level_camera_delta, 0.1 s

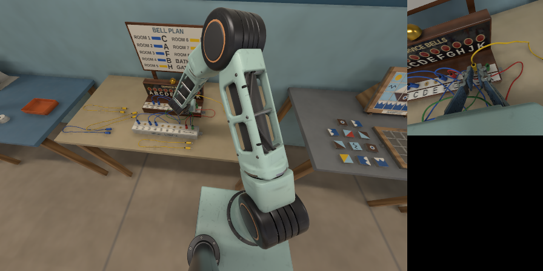R -80 595 621, 8 68 73, 99 0 -11, 12. Base. Camera 686, 0 84 55, 100 0 0

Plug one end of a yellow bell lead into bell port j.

R499504498500500500488 B500500500
